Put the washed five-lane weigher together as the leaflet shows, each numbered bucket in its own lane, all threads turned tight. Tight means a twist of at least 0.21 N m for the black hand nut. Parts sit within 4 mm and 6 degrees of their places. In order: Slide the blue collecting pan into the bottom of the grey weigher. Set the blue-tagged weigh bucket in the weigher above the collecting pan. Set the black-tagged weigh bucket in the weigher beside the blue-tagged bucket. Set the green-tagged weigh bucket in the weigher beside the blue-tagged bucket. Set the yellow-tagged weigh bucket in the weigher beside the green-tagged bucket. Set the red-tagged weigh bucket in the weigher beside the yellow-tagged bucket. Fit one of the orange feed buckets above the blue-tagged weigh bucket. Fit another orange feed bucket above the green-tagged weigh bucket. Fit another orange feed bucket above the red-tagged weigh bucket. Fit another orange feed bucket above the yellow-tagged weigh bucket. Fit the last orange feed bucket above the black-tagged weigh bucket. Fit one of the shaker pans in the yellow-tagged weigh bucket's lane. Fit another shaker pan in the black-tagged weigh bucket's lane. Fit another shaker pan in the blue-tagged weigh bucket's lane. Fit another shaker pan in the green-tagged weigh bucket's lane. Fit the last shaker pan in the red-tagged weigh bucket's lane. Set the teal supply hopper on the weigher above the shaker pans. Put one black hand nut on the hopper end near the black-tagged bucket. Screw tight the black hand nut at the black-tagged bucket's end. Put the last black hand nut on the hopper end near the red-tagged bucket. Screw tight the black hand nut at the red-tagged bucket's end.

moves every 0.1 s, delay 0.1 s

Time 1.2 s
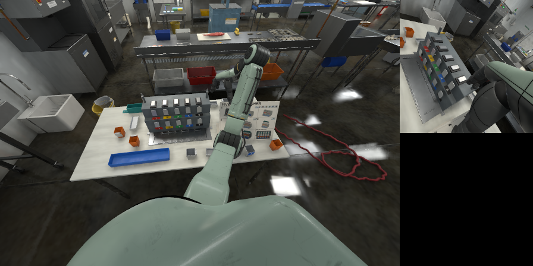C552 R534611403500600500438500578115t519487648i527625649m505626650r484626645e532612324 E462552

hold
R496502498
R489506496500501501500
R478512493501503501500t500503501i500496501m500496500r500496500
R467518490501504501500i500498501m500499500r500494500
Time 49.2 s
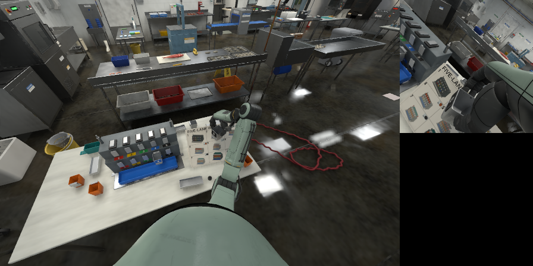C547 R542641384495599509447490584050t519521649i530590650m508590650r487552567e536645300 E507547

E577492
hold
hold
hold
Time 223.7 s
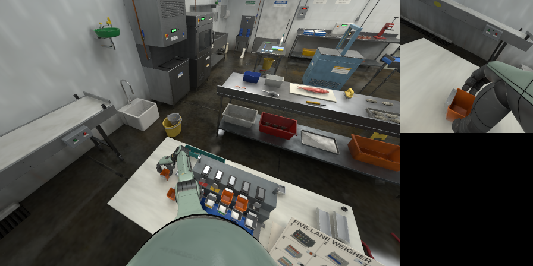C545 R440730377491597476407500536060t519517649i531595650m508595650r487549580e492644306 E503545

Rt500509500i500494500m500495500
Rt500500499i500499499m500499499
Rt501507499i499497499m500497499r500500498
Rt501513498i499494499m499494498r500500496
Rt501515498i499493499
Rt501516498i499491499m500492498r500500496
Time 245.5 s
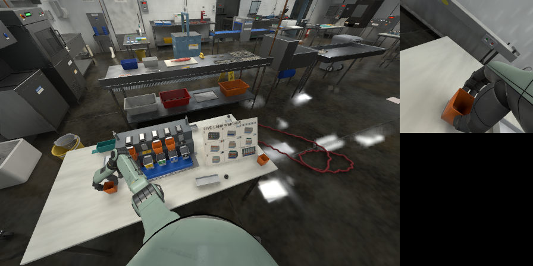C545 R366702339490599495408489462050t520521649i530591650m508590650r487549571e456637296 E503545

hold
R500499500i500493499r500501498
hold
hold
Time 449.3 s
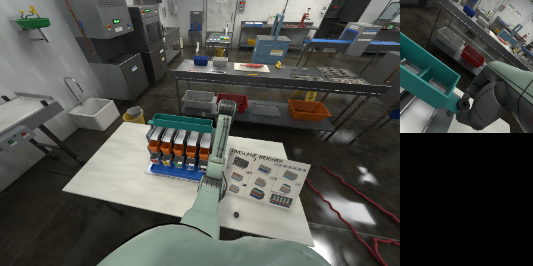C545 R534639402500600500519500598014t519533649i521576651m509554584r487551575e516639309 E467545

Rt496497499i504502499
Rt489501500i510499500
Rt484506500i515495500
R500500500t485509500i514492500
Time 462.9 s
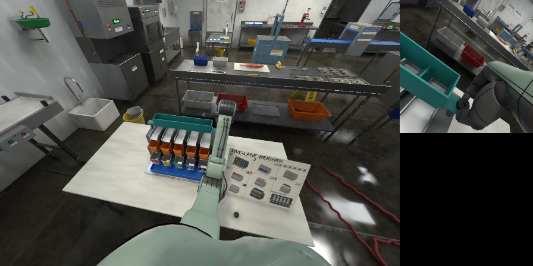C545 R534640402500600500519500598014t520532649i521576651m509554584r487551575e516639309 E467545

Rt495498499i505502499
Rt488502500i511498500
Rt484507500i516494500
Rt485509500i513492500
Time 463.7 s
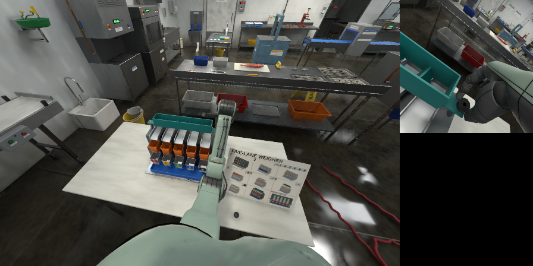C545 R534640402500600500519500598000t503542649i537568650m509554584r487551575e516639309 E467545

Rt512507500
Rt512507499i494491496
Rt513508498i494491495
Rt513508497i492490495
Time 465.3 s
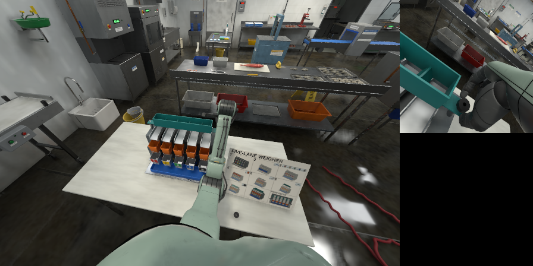C545 R534640402500600500519500598015t507532649i533576650m509554584r487551575e516639309 E467545

Rt500511500i500490499
Rt509513499i494487497
Rt511513499i492486496
Rt512508500i493489497
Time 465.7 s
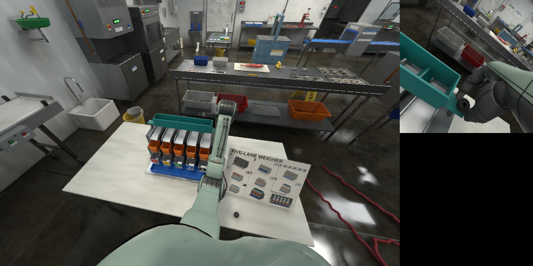C545 R534640402500600500519500598002t503541649i537568650m509554584r487551575e516639309 E467545

Rt512508499i493490496
Rt513508498
Rt514509498i493490495
Rt515510497i493490495
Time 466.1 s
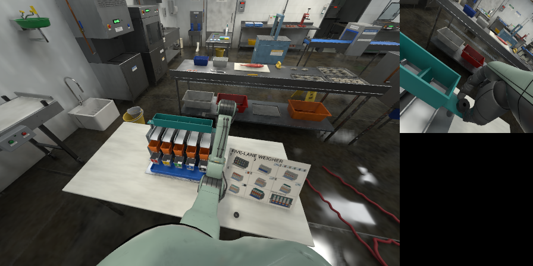C545 R534640402500600500519500598005t506538649i534570651m509554584r487551575e516639309 E467545

Rt515511497i492489495
Rt514513496i493487495
Rt512513496i495486495
R499500499t509515496
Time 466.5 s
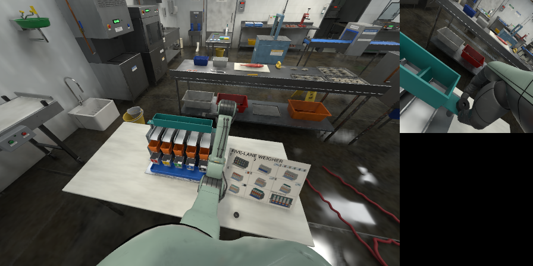C545 R534640402500600500519500598012t517534649i523575651m509554584r487551575e516639309 E467545

Rt502499500i499501500
Rt499496500i500504500
Ri501504500
Rt493498499i506501499
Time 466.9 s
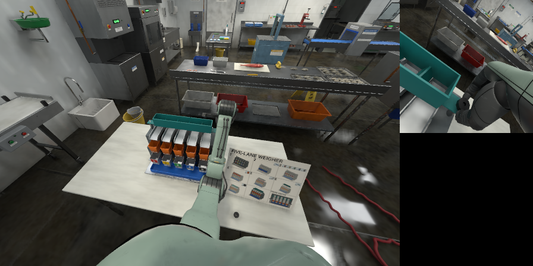C545 R534640402500600500519500598016t520531649i521578650m509554584r487551575e516639309 E467545

Rt487502500i513497500
Rt483507500i515493500
Rt487509500i512491500
Rt496510499i504491499
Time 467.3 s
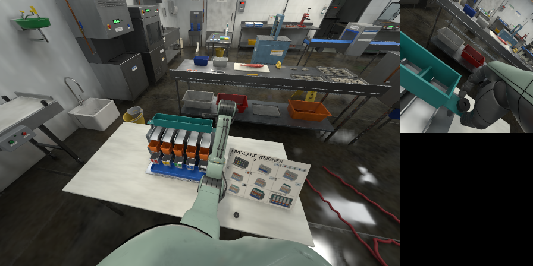C545 R534640402500600500519500598012t504533649i536574650m509554584r487551575e516639309 E467545

Rt506512499i496488497
Rt511513499i492487496
Rt512508500i493490497
hold
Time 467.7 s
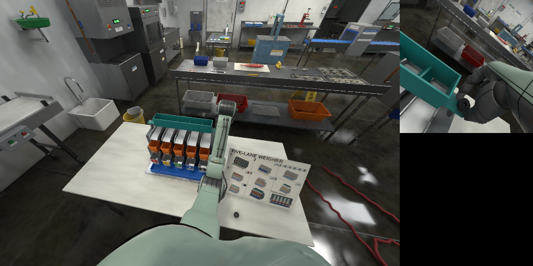C545 R534640402500600500519500598001t504541649i536568650m509554584r487551575e516639309 E467545

Rt512508499i494491496
Rt512508498i493490496
Rt513509497i493490495
Rt513510496i493489495
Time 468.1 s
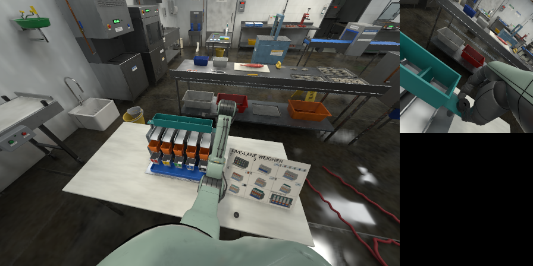C545 R534640402500600500519500598006t508538649i532571651m509554584r487551575e516639309 E467545

Rt513511496i494489495
Rt512513496i494488495
Rt510514496i496487496
Rt504499500i497501500
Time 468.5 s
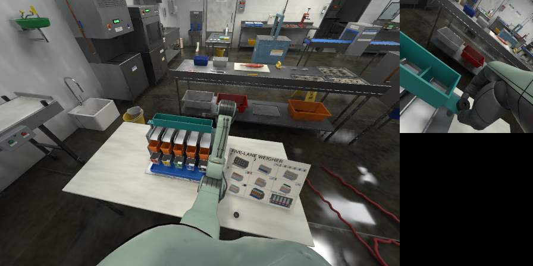C545 R534640402500600500519500598012t517534649i523575650m509554584r487551575e516639309 E467545

Rt501497500i499503500
Rt500496500i500504500
Rt496497500i504502500
Rt489500500i510499500
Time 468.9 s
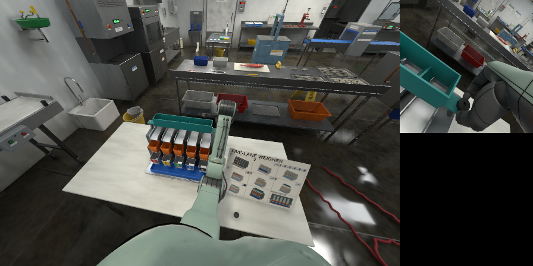C545 R534640402500600500519500598017t519530649i521579650m509554584r487551575e516639309 E467545

R500500500t484506500i515494500
Rt485509500i514492500
Rt493510499i508491499
Rt503511499i499490498
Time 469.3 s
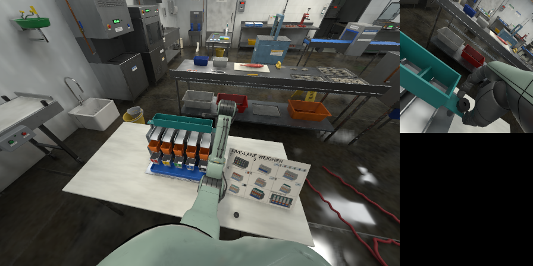C545 R534640402500600500519500598009t502536649i538573651m509554584r487551575e516639309 E467545

Rt510513499i493487497
Rt511512499i492487496
Rt512508500i494490497
Rt512507499i494490496
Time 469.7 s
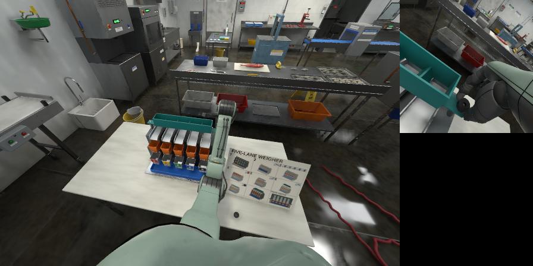C545 R534640402500600500519500598001t504541649i536568650m509554584r487551575e516639309 E467545

Rt513507499i493490496
Rt513508498i492490495
Rt514509497i492490495
Rt515511497i493489495
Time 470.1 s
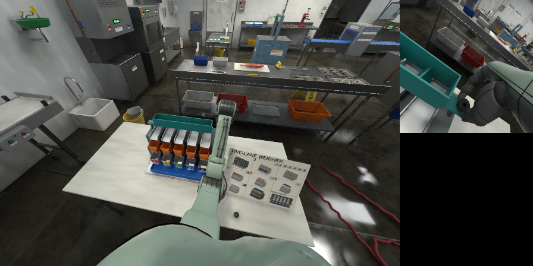C545 R534640402500600500519500598007t508537649i531572651m509554584r487551575e516639309 E467545

Rt514512496i494488495
Rt513514496i496486495
Ri498486496
Rt502498500i498501500
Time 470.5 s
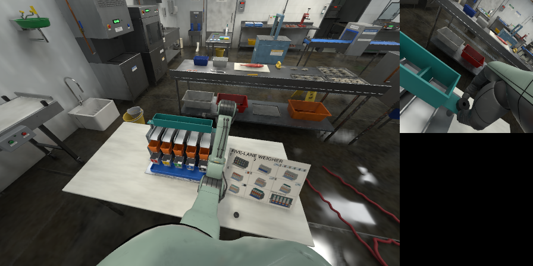C545 R534640402500600500519500598013t518533649i522576650m509554584r487551575e516639309 E467545

Rt500496500i500504500
Rt497496499i502503499
Rt492499499i508500499
Rt486504500i513496500
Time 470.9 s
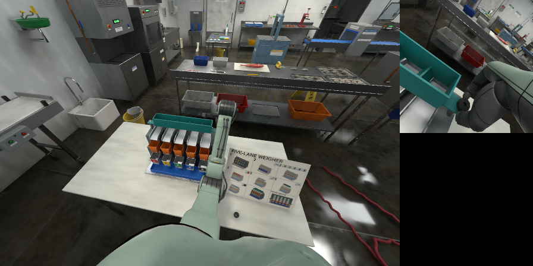C545 R534640402500600500519500598018t518530649i522579650m509554584r487551575e516639309 E467545

Rt484508500i515492500
Rt489509500i510491500
Rt498510500i502490499
Rt507512499i495488497
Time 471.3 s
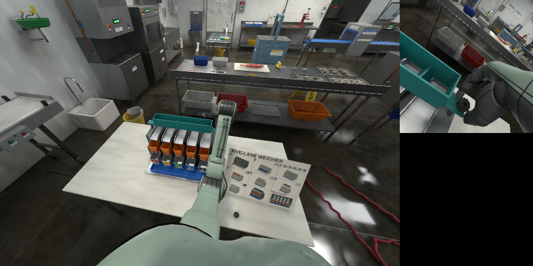C545 R534640402500600500519500598006t501537649i538571650m509554584r487551575e516639309 E467545

Rt511513499i492486496
Rt512508500i493490497
Rt512507500
Rt513508499i494490496
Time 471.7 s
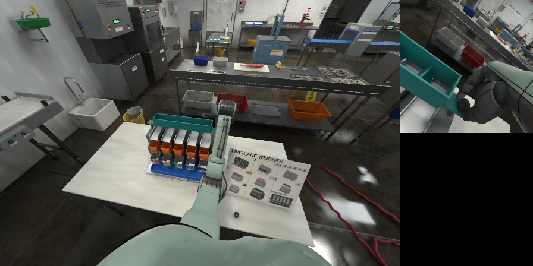C545 R534640402500600500519500598003t505540649i535569651m509554584r487551575e516639309 E467545

Rt512509497i493490495
Rt513510497i493490495
Rt513510496i493489495
Rt512512496i494488495
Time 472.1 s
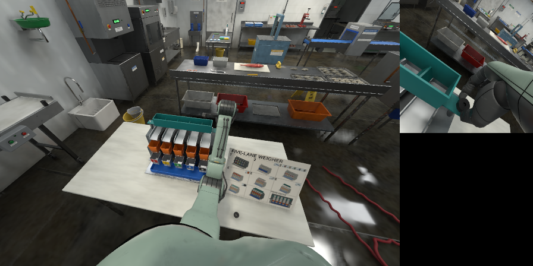C545 R534640402500600500519500598009t511536649i530573651m509554584r487551575e516639309 E467545

Rt511513496i494487495
hold
Rt502499500i497501500
Rt501496500i500504500
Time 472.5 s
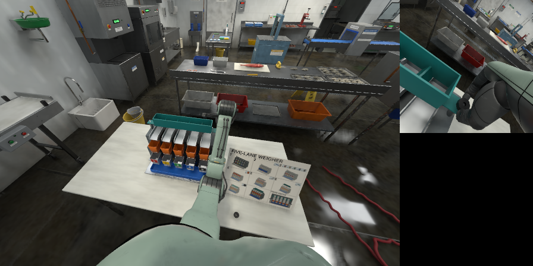C545 R534640402500600500519500598012t519533649i521575650m509554584r487551575e516639309 E467545

Rt500495500i501504500
Rt495497500i505502500
R500500500t488502500i511498500
Rt483507500i515494500
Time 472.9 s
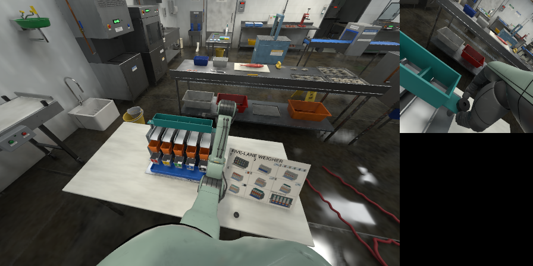C545 R534640402500600500519500598018t517529649i524579650m509554584r487551575e516639309 E467545

Rt486509500i514492500
Rt494510499i506491499
Rt504512499i497489498
Rt510514498i492486496
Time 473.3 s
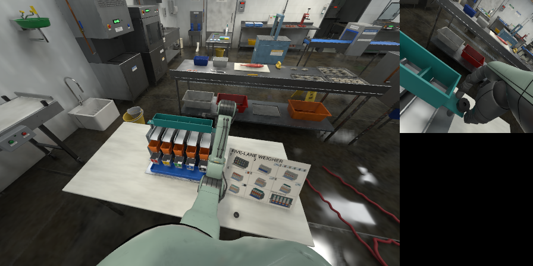C545 R534640402500600500519500598004t501539649i539569650m509554584r487551575e516639309 E467545

Rt512508500i493489497
Rt512507500i494490497
Rt512507499i494491496
Rt513507498i494490495
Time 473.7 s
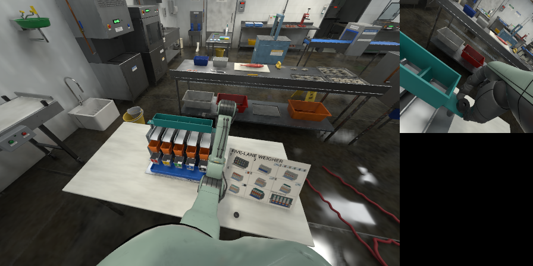C545 R534640402500600500519500598002t505540649i535569651m509554584r487551575e516639309 E467545

Rt513508497i493490495
Rt514509497i493490495
Rt514511497i492489496
Rt513512497
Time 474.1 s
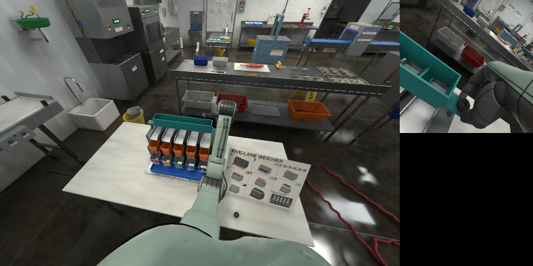C545 R534640402500600500519500598009t511535649i529573650m509554584r487551575e516639309 E467545

Rt512514496i496487495
Rt505500499i496500499
Rt503498499i498502499
Rt501496500i499504500
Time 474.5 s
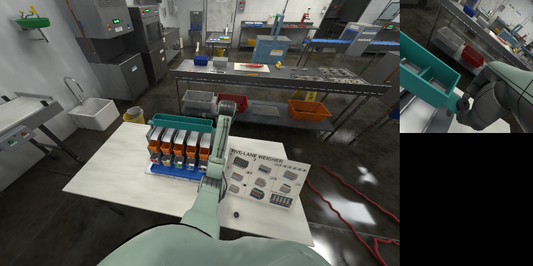C545 R534640402500600500519500598014t518532649i521576650m509554584r487551575e516639309 E467545

Rt498498500i503503500
Rt491500500i509500500
R500500500t485505500i514495500
Rt485509500i515492500
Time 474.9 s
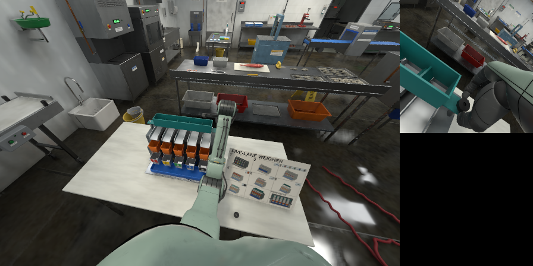C545 R534640402500600500519500598018t513530649i527579650m509554584r487551575e516639309 E467545

Rt491509500i509491500
Rt500511500i500490499
Rt508513499i494487497
Rt511513499i492486496
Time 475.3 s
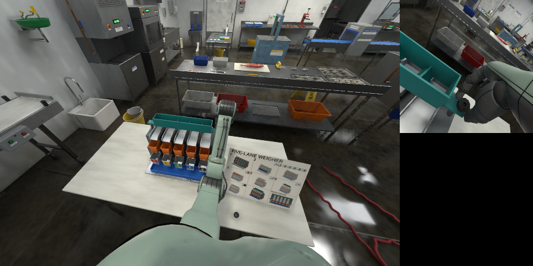C545 R534640402500600500519500598002t502540649i538569650m509554584r487551575e516639309 E467545

Rt512508499i493489496
Rt512507499
Rt513507498i493490495
Rt514508498i493490495
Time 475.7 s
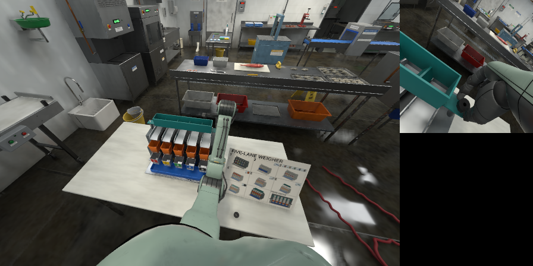C545 R534640402500600500519500598004t505539649i535569651m509554584r487551575e516639309 E467545

Rt515510497i493490495
Rt515511497i493489495
Rt514513496i493487495
Rt512514496
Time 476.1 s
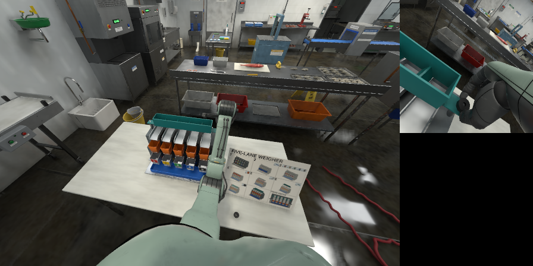C545 R534640402500600500519500598011t513534649i527575651m509554584r487551575e516639309 E467545

Rt509515496i497486496
Rt501499500i498501500
Rt500496500i500504500
Rt498495500
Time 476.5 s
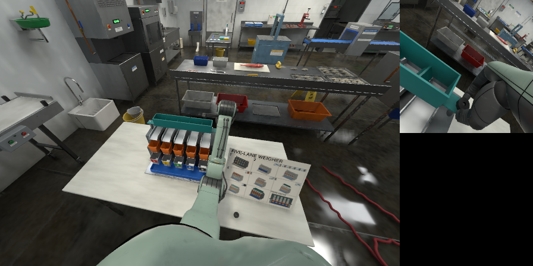C545 R534640402500600500519500598014t520533649i521577651m509554584r487551575e516640309 E467545

Rt493498499i506501499
Rt486503500i512497500
Rt483508500i515493500
Rt487509500i512491500
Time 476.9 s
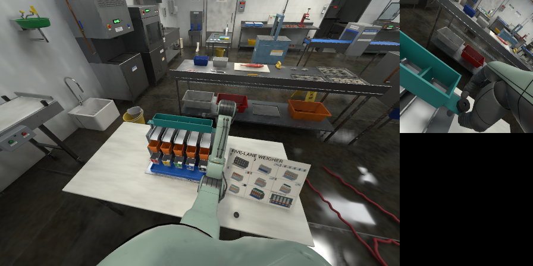C545 R534640402500600500519500598016t510531649i530577650m509554584r487551575e516639309 E467545

Rt496510499i504491499
Rt506512499i496489497
Rt511513499i492487496
Rt512507500i494490497
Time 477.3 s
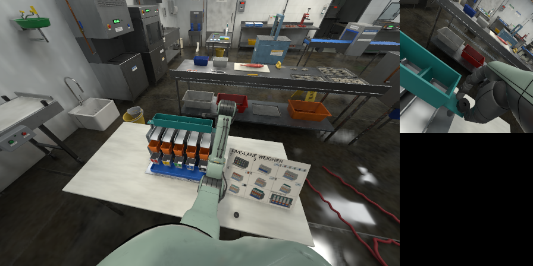C545 R534640402500600500519500598000t503542649i537568650m509554584r487551575e516639309 E467545

Rt512507500i495490497
Rt512507499i494490496
Rt512508498i493490496
Rt513508497i492490495
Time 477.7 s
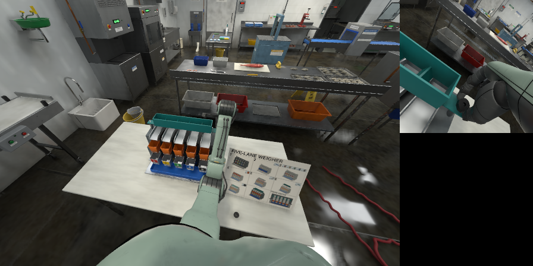C545 R534640402500600500519500598004t507539649i534570651m509554584r487551575e516639309 E467545

Rt514510497i493489495
Rt514511496i494489495
Rt512513496i495488495
Rt510514496
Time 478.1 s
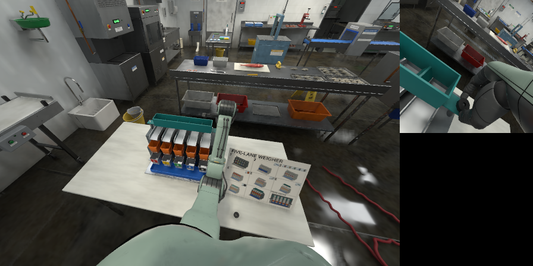C545 R534640402500600500519500598011t515534649i525574650m509554584r487551575e516639309 E467545

Rt504499500i497501500
Rt502497500i499503500
Rt501496500i499504500
Rt496497500i503502500
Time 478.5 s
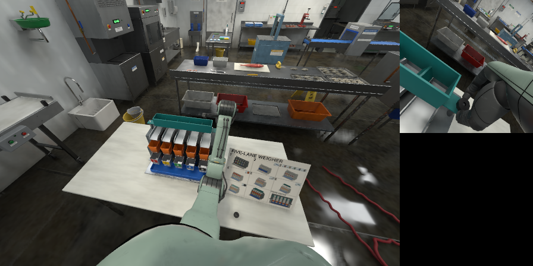C545 R534640402500600500519500598015t519532649i521577650m509554584r487551575e516639309 E467545

R500500500t490500500i510499500
Rt484506500i515495500
Rt485509500i515492500
Rt492510499i507491499
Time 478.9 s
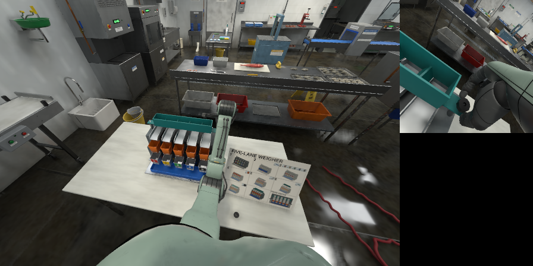C545 R534640402500600500519500598014t506532649i534576650m509554584r487551575e516639309 E467545

Rt503511499i499489498
Rt510513499i493487497
Rt511512499i492487496
Rt511507500i493490497
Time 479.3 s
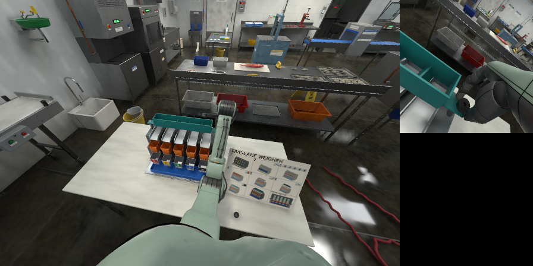C545 R534640402500600500519500598001t504541649i537568650m509554584r487551575e516639309 E467545

Rt512507499
Rt513507499i494491496
Rt514508498i493490495
Rt514509497i492490495
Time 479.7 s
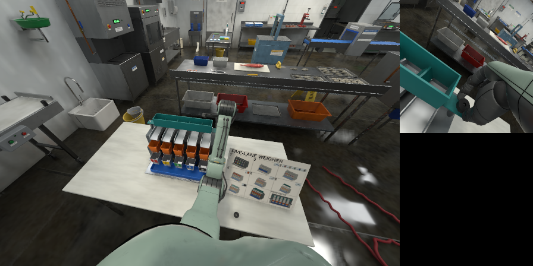C545 R534640402500600500519500598005t507538649i533570651m509554584r487551575e516639309 E467545

Rt514511496i492489495
Rt514512496i494488495
Rt512514496i496487495
Rt510515496
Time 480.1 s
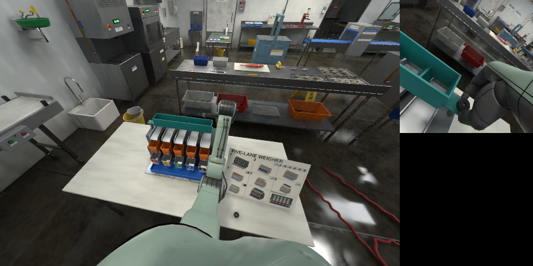C545 R534640402500600500519500598013t516533649i524575650m509554584r487551575e516639309 E467545

Rt502499500i498502500
Rt501496500i500504500
Rt498496500i502503500
Rt493499500i508500500
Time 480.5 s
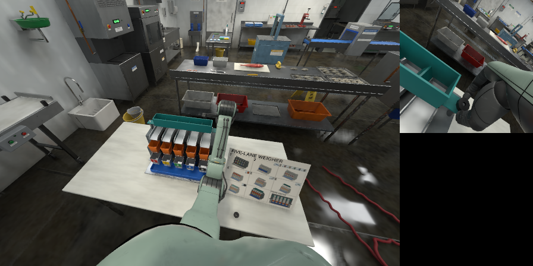C545 R534640402500600500519500598017t519530649i521579650m509554584r487551575e516640309 E467545

Rt486504500i513496500
Rt484508500i515492500
Rt488510499i510491499
Rt498511499i502490498
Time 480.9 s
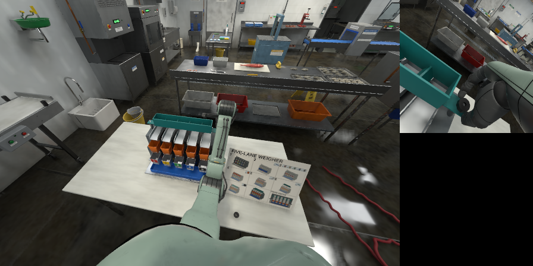C545 R534640402500600500519500598008t502536649i538572650m509554584r487551575e516639309 E467545

Rt507512499i495488497
Rt511513499i492486496
Rt512508500i493489497
Rt513508500
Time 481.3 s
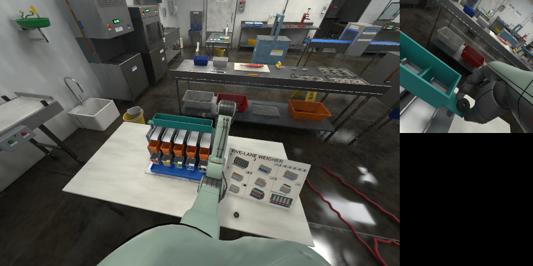C545 R534640402500600500519500598002t503541649i537569650m509554584r487551575e516639309 E467545

Rt513508499i493490496
Rt513508498i492490495
Rt513509497i492489495
Rt513511496i493488495
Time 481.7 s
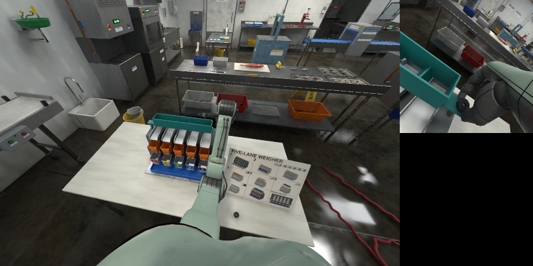C545 R534640402500600500519500598008t509537649i531573651m509554584r487551575e516639309 E467545

Rt512512496i494488495
Rt511514496i495487495
Rt509514496
Rt502499500i497501500
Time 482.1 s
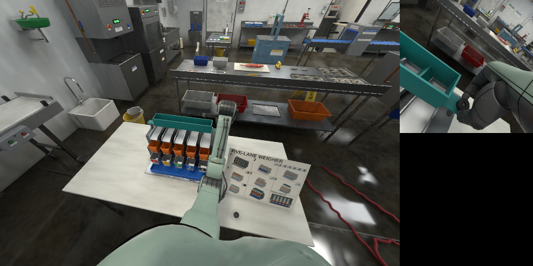C545 R534640402500600500519500598012t518534649i522575650m509554584r487551575e516639309 E467545

Rt500496500i499504500
Rt499495500i500504500
Rt495497500i505502500
R500500500t489502500i512498500
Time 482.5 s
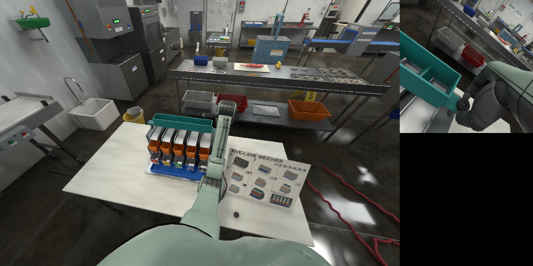C545 R534640402500600500519500598018t519530649i521579650m509554584r487551575e516639309 E467545

Rt484507500i516494500
Rt486509499i514491499
Rt494510499i505491499
Rt504512499i497489498
